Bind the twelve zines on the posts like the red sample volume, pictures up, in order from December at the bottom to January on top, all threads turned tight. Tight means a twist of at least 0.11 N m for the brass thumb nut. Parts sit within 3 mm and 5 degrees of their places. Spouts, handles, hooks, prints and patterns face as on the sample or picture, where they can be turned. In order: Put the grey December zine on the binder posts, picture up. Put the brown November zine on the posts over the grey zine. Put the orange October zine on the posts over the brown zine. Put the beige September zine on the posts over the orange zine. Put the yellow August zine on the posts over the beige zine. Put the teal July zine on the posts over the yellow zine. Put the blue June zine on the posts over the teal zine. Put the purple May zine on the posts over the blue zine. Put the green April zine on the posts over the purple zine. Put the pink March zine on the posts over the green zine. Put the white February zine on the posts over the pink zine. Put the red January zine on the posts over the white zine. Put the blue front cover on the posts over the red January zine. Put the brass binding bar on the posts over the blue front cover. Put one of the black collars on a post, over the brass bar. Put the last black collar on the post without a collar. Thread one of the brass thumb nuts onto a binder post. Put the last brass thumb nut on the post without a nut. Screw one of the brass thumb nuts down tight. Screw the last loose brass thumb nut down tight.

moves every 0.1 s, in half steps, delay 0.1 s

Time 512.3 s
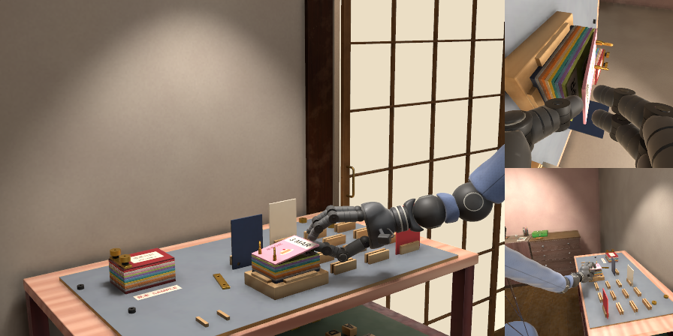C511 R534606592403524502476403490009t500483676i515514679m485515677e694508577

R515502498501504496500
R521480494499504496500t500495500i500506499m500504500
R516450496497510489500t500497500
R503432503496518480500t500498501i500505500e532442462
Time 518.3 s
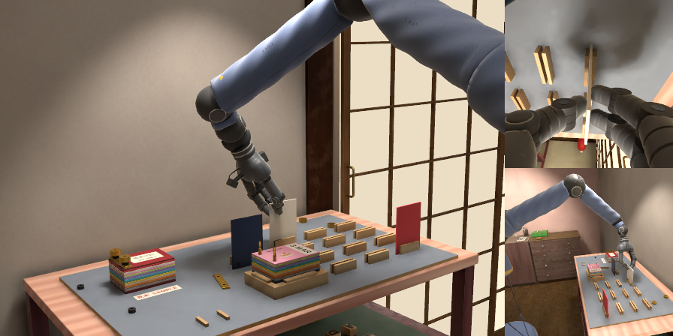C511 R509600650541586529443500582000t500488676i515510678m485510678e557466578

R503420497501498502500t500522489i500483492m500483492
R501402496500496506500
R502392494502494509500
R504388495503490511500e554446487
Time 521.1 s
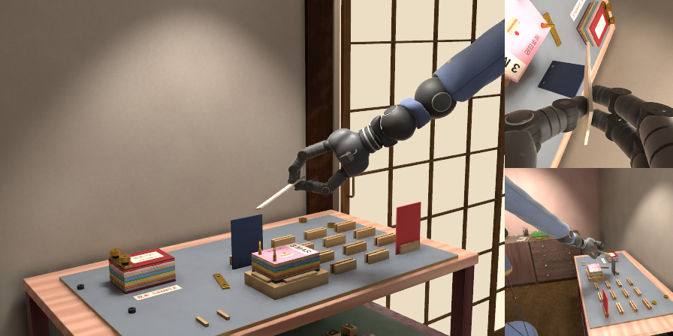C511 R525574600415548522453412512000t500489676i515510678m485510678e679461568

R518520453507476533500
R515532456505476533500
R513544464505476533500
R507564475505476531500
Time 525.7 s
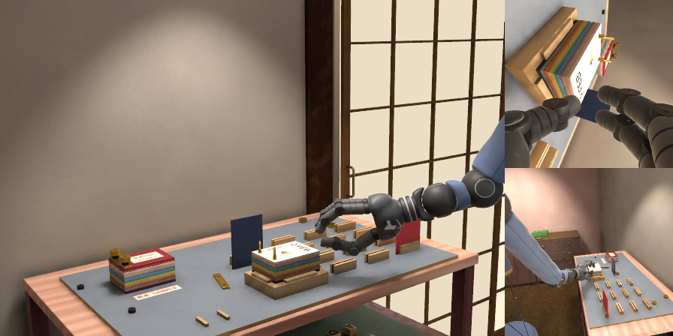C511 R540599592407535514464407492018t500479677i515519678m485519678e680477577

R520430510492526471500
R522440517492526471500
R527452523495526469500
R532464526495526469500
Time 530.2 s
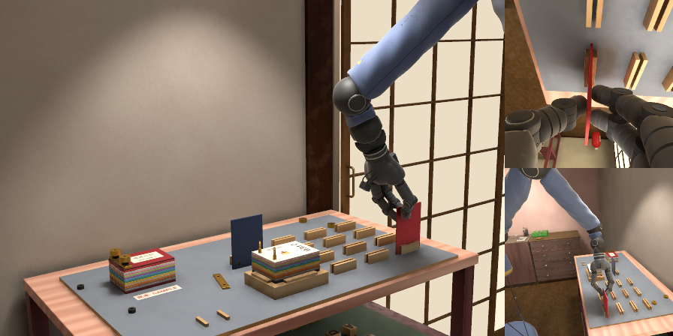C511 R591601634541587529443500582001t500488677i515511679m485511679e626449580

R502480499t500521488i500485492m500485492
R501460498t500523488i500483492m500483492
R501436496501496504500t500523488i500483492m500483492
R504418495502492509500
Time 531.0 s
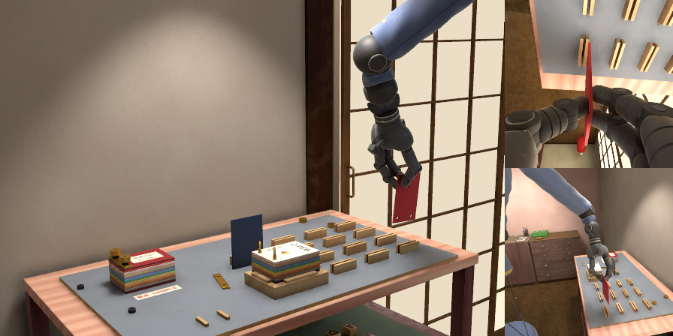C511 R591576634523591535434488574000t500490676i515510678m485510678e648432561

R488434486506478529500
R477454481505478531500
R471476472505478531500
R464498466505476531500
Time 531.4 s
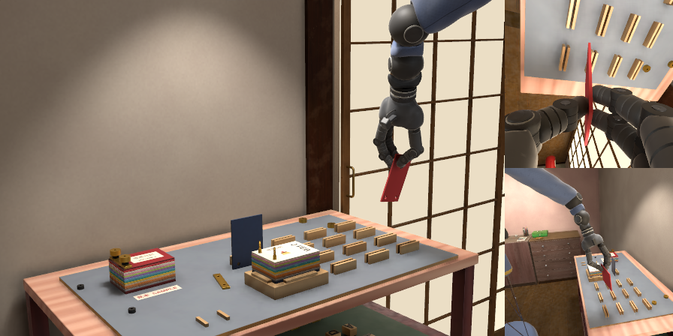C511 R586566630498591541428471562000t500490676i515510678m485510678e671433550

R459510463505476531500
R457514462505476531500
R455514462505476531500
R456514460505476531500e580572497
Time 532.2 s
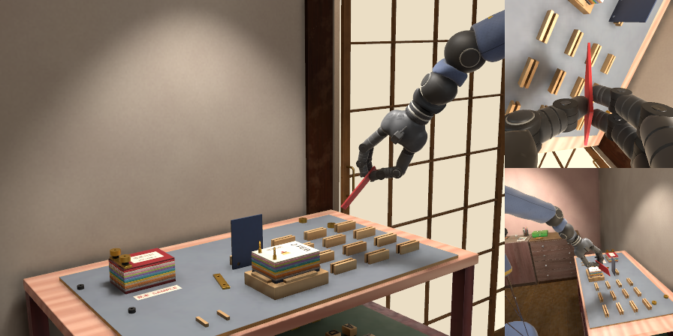C511 R567573616447575539432435533000t500490676i515510678m485510678e704460547

R455516463505476531500
R455518462505476531500
R455518463505476531500
R454518465505476531500
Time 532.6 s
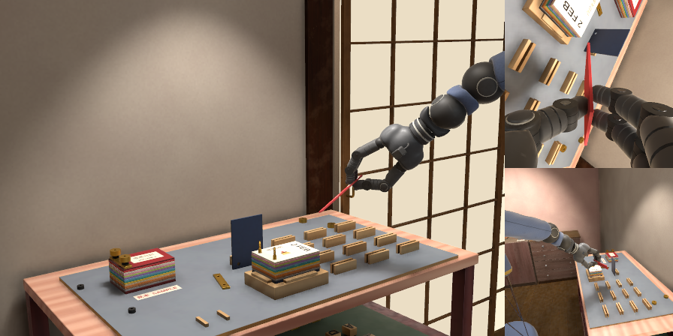C511 R557576608426560531443420519000t500490676i515510678m485510678e715479548

R454518465505474531500
R454518465507474531500
R454518465507476531500
R452518465505476531500
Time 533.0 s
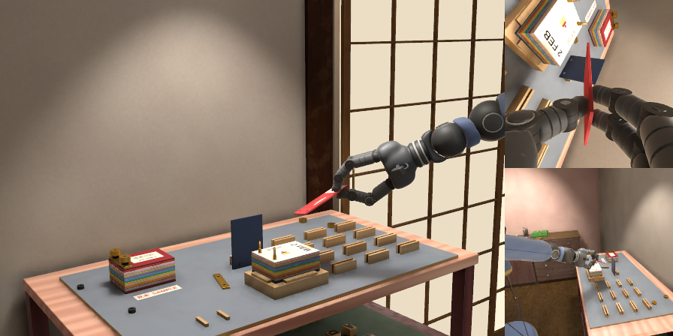C511 R547580601410540518460409506000t500490676i515510678m485510678e718499553

R452522465505476531500
R452530465505476531500
R450542464505476531500
R448558464506478529500e451600559
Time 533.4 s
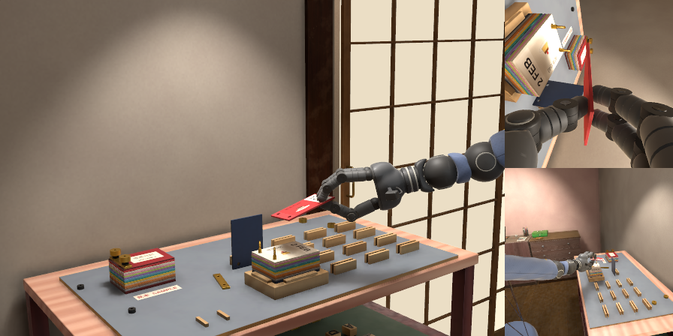C511 R536586593402519503481402497000t500490676i515510678m485510678e714517562

R453562467505480525500
R468550476503486518500
R481530486502492509500
R492512491
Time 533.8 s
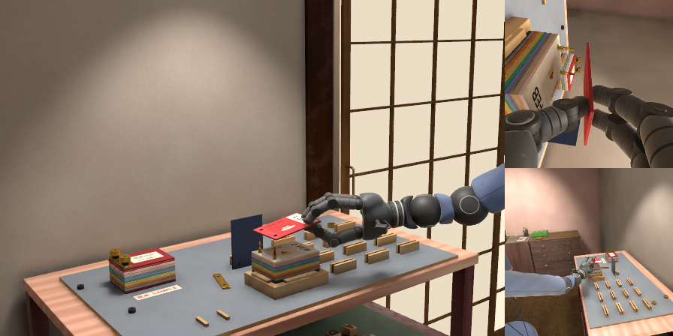C511 R529597588400505493495400494000t500490676i515510678m485510678e705530570

hold
Rt500521489m500482491
hold
hold
R499506498
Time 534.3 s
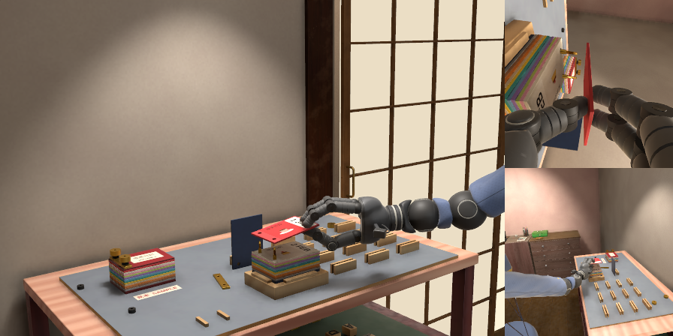C511 R529597588400506493495400493000t500490676i515510678m485510678e704530571

R498516493502500499500
R498516493506500495500
R497512495507500492500
R497502497510500486500
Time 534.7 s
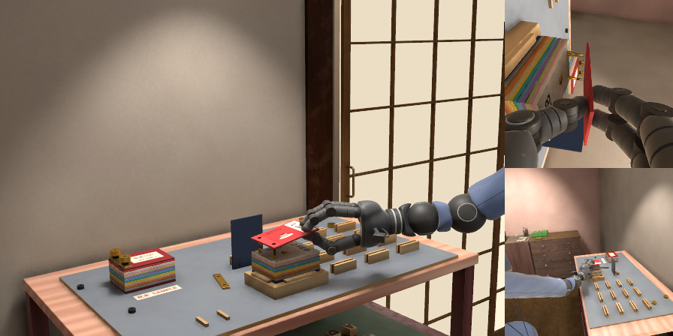C511 R529600587401508493493401491000t500490676i515510678m485510678e703529572

R497496497511500483500
R497494495508500486500
hold
hold
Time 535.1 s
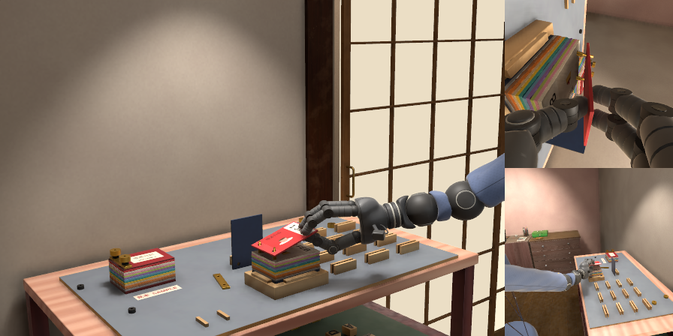C511 R528600587402518494483403485000t500490676i515510678m485510678e703523572

hold
R500500500t500516492i500487494m500486494
R499502498t500506498i500495498m500495498
Rt500499500i500501500m500501500
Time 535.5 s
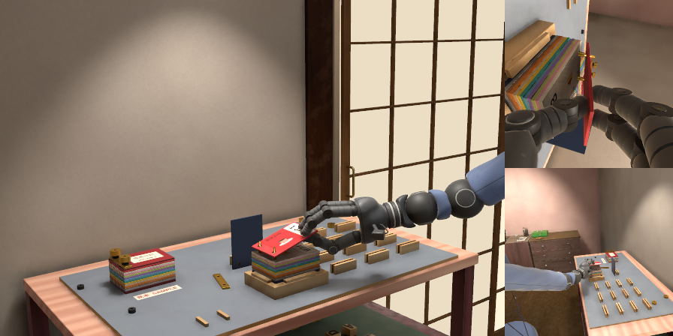C511 R528601587402518494483403485000t500489676i515510678m485510678e702524572

R501498498t500498500i500502500m500502500
R504498501500502500500t500497500i500503500m500503500
R509500505501504498500t500496500i500504500m500504500
R512502508500506494500t500495500i500504500m500504500
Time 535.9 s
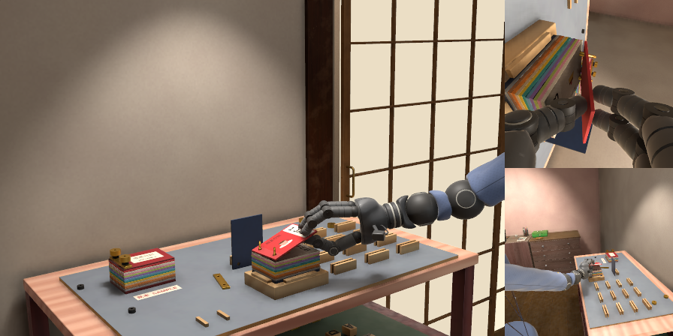C511 R529601588402518495483403485006t500486677i515514678m485514678e703523572

R516504511500508492500
R516504511500510494500m500502500
R516506511500510494500i500501500
R512506508500508494500
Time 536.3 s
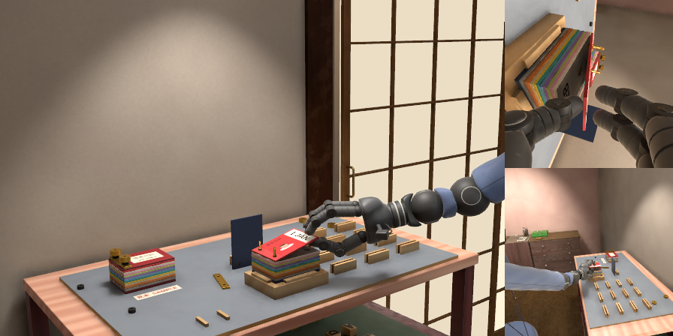C511 R532603591403523501477404487013t500482677i515516678m485517678e705521570

R508506507502506494500e506500495
R507514506501506496500e502508499
R509520505499506496500
R516504496499504496500
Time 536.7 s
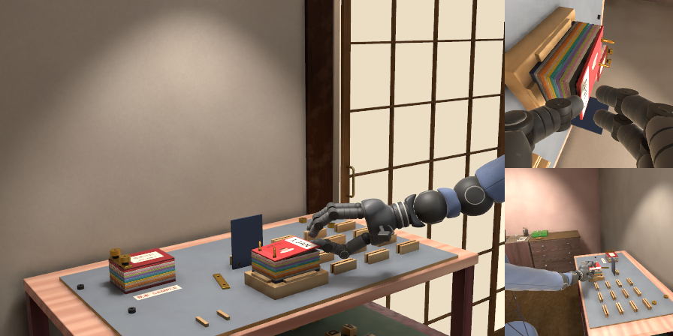C511 R534606592404526505473405488010t500484676i515517678m485517678e706521569

R520482489499504496500t500494501i500503500m500503500
R511454491498510487500
R497438495496520480500m500502500
R484432499493524473500t500499500
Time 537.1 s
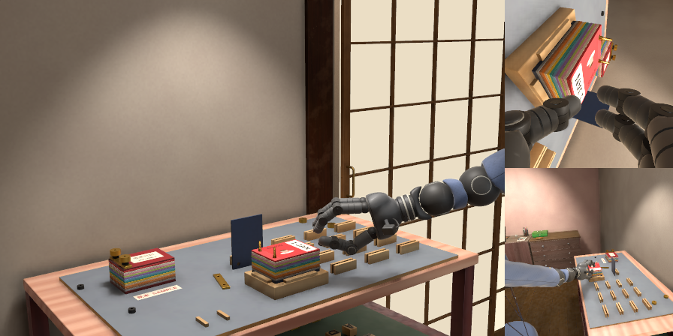C511 R537599591407535512464407492018t500479677i515519678m485519678e710513565

R478436504493526473500e481442507
R473446507493526473500e465446521
R471454508493526473500e446448534
R466464509494526471500e429452548
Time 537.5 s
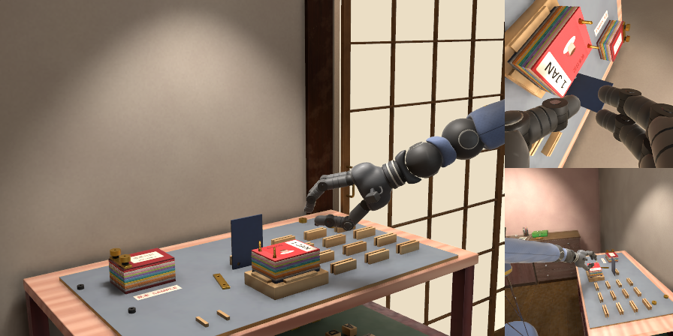C511 R532588594419553526446416505019t500479677i515520678m485519678e703500568

R460472509494524471500
R455484512494526471500
R452490515493526473500
R450496514493526473500
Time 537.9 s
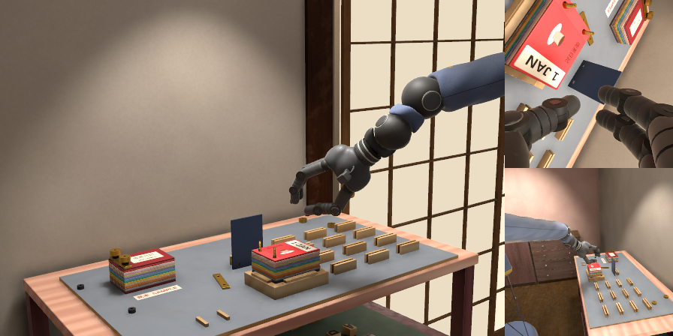C511 R523584597439570537432430522019t500479677i515520678m485519678e683494582

R452496515493526473500
R454496515493526473500
R456496514495524474500
R468498509496520478500e375560548
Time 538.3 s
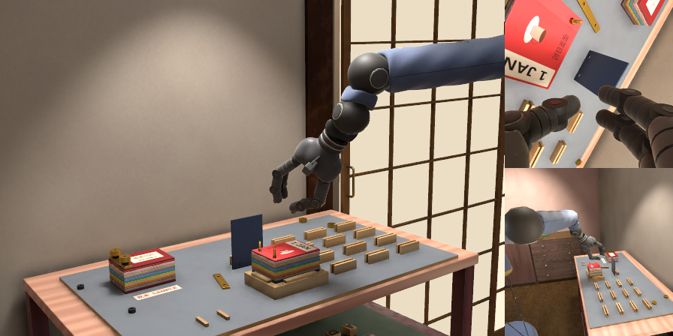C511 R515584601457580542426442535019t500479677i515520678m485519678e654504596

R480500503498512485500e423534527
R492498500500506492500e461510511
R496496499501504496500e471508506
R494498498499504496500e477506506
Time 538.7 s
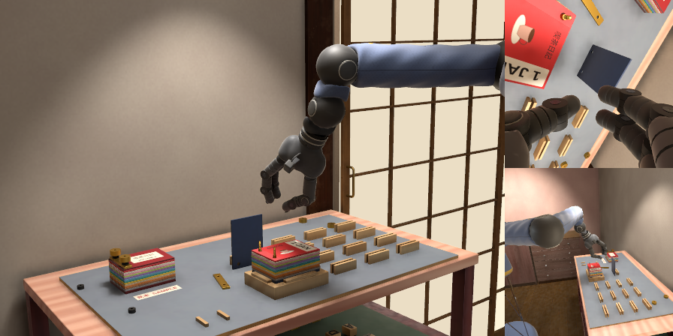C511 R513584602465583543425448540019t500479677i515520678m485519678e643508600

R492500500499504496500e477506506
R494500500499504496500e480506504
R496496501499504496500e484500504
R499496502499506496500e489482501
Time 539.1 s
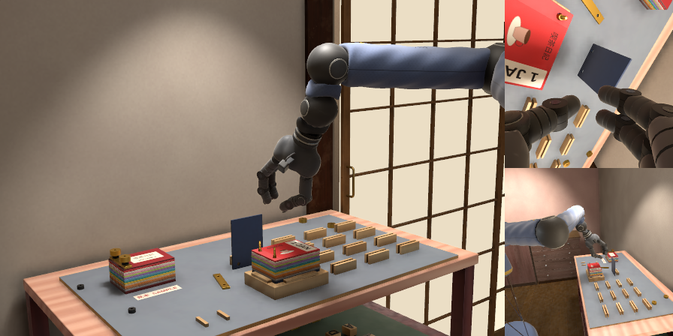C511 R511584603470585543424451543019t500479677i515520678m485519678e638510602

R499496502e490472497
R499496502499504496500e490468497
R496494501499504496500e486468498
R492496500499504496500e482470499
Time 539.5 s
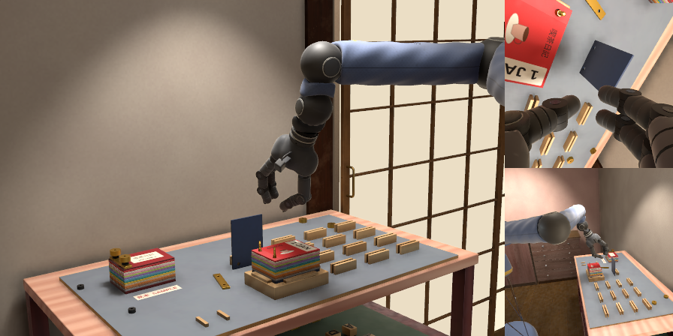C511 R511584604473586544424453546019t500479677i515520678m485519678e634505601

R488498497e478476498
R488498497499504496500e482470499
R492494500499506496500e476468497
R493494502500506494500e476466497
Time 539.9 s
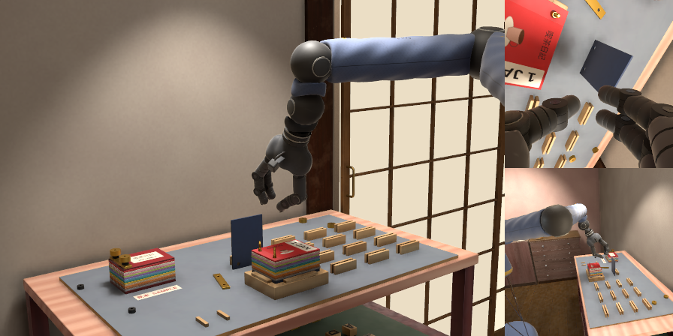C511 R509584604477587544424456548019t500479677i515520678m485519678e628498601

R491496502498506493500
R487498500498506493500e469482499
R489496503497506495500e470482497
R491496503497506495500
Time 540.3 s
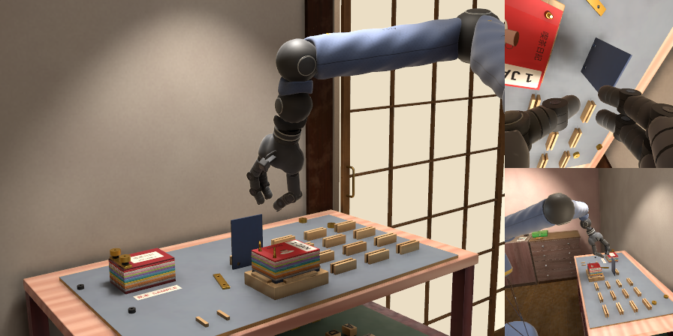C511 R506584605483588544424460552019t500479677i515520678m485519678e621490599

R491492503500506494500
R487496500500506494500
R482496503497510491500e442436477
R476496510496514486500e419420465
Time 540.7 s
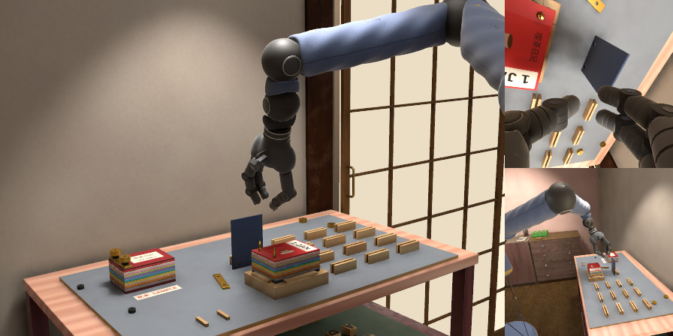C511 R504584606491590543425465557019t500479677i515520678m485519678e611478596

R470494510497516482500e399420460
R466496511496516480500e385424451
R462496514494520479500e372428441
R461496518494522477500e357440432
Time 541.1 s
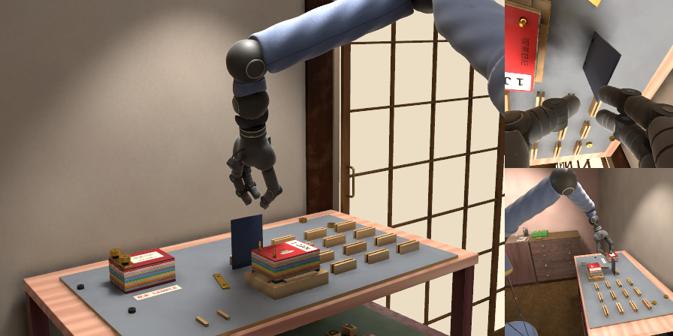C511 R497584609509591540429478567019t500479677i515520678m485519678e586459584

R459498519493524475500e345458425
R458506517493524475500e337482422
R460520515493524475500e335508424
R469528512496522478500e358528439
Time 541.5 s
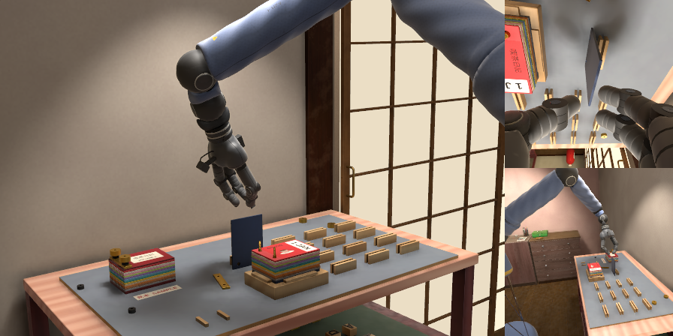C511 R488586613533589531440494580019t500479677i515520678m485519678e554454568

R481530507498516485500e396540463
R493520504498508491500
hold
R503496497
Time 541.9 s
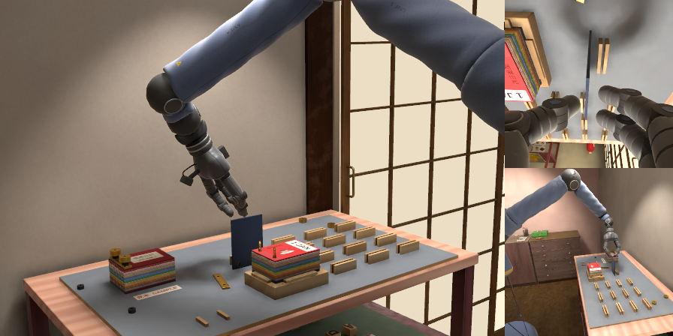C511 R485591614543586527446501584019t500479677i515520678m485519678e540458563

hold
hold
hold
hold
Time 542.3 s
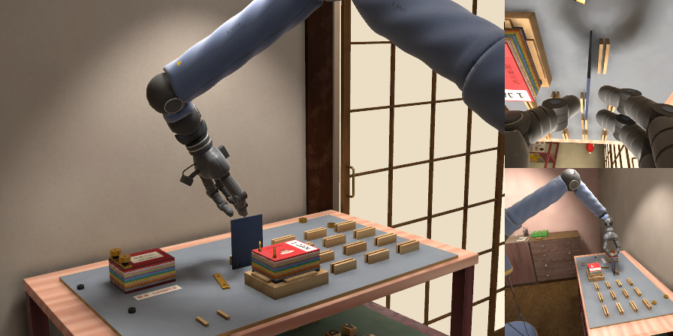C511 R485591614542587527446500584019t500479677i515520678m485519678e540458563

hold
hold
R504506495
R502518492
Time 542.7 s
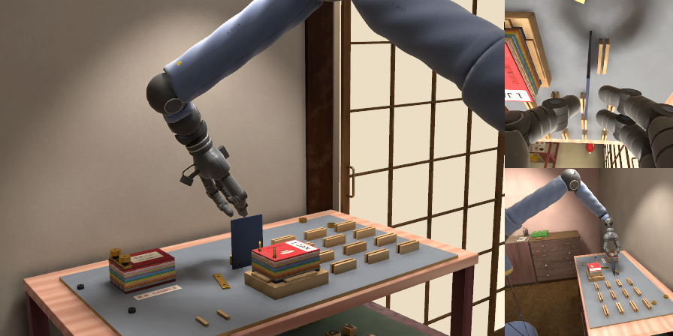C511 R485592614542587527446500584019t500479677i515520678m485519678e540458563

R500530494
R499536496t500504500i500496500m500495500
R501534496t500505500i500495500
R501524496t500505500i500495500m500494500
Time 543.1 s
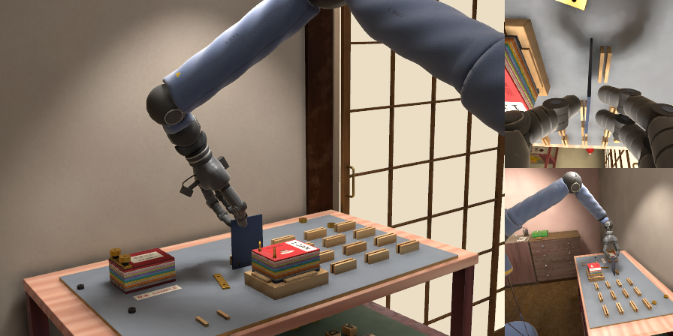C511 R485600613542586527446500584011t500482677i515516678m485516678e538463564

R501510496t500505500i500495500m500494500
Rt500505500i500495500m500494500
Rt500505500i500495500m500494500
Rt500505500i500495500m500495500
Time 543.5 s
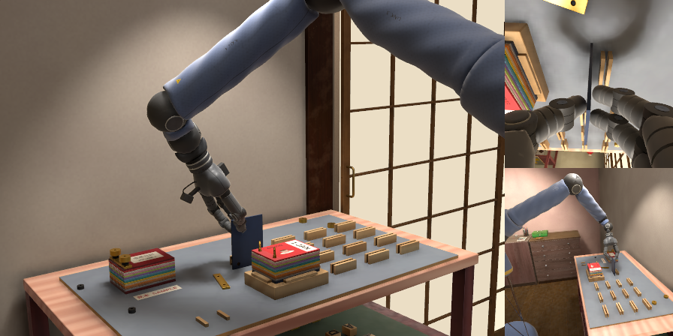C511 R485601613542587527446500584002t500487677i515512678m485510679e538464565

Rt500504498i500497498m500496498
R502494499t500512494i500491495m500490495
R502480499t500520489i500485492m500484492
R503460497t500522488i500483492m500483491
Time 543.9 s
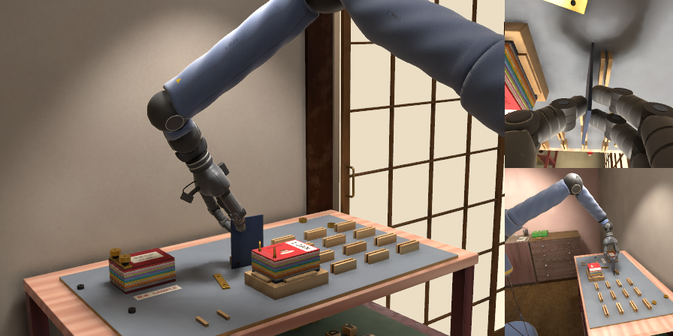C511 R485600613542587527446500584000t500489676i515510677m485509678e538463565

R501436496503496505500m500482492
R503418497503492509500
R506406495504488516500m500483492e578456519
R506404495504484520500
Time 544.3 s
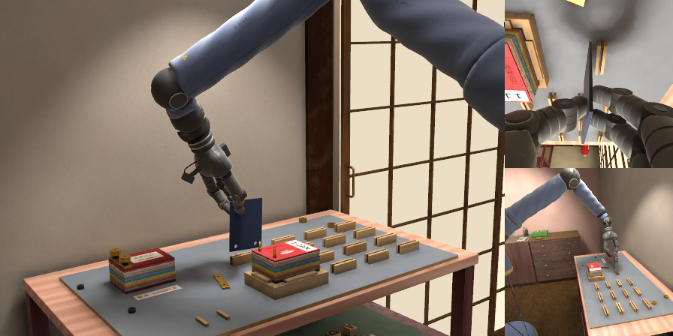C511 R485585613535589531442495581000t500489676i515510677m485509678e550453566

R509412497505482525500
R511422493505480525500
R515436490505478525500
R519454487505478526500
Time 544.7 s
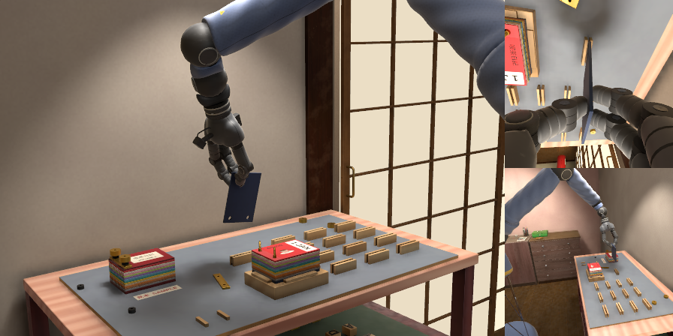C511 R487569612513592538432480571000t500489676i515510677m485509678e575444571

R525472487505480526500
R528492483505480526500
R529504481505480525500
R531510480505480525500
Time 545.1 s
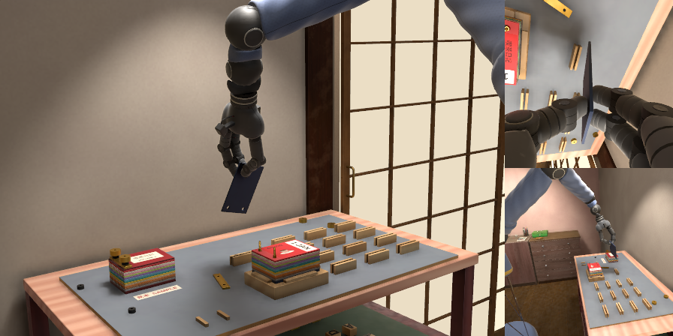C511 R492567610490590541428465560000t500489676i515510677m485509678e601449580

R529508481506482523500e604538531
R529510481506482523500e593518511
R527508481506482523500e588504499
R529510481504482522500e588504497
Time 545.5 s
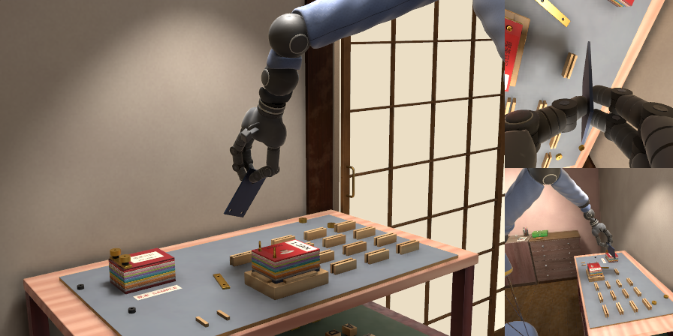C511 R496570607470585543428450548000t500489676i515510677m485509678e621453583

R530510484504482522500e588500491
R532512483505480525500e589496483
R533514481505478526500e590490477
R535512479504476528500e586488471
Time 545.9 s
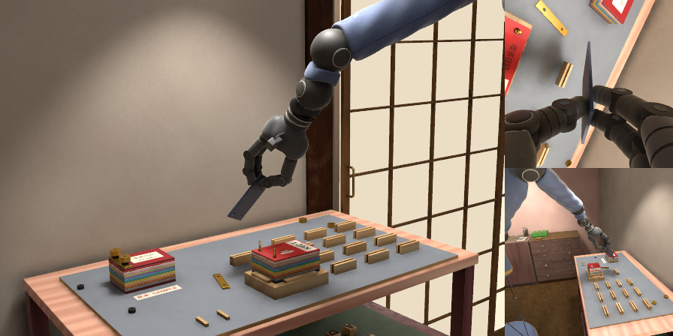C511 R502573603450577540431437536000t500489676i515510677m485509678e639450579

R537514480505476531500e578488471
R537514480505476531500e568496476
R539514482505476531500t500520490i500484493m500482491e573524493
R539516482505474531500e581556508
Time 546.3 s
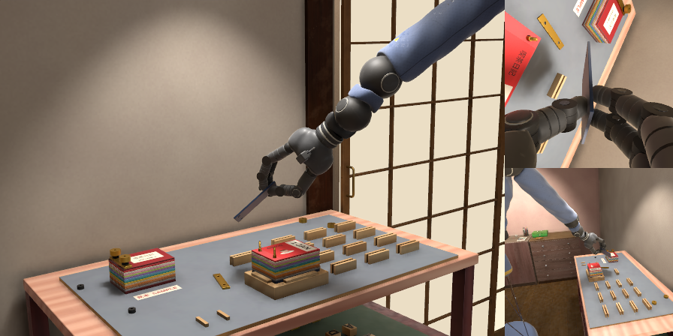C511 R509576599429563532441422522000t500489676i515510677m485509678e654449573

R538516484507474533500e578572517
R537518482507474531500
R535518481507476531500
R533516481507476531500
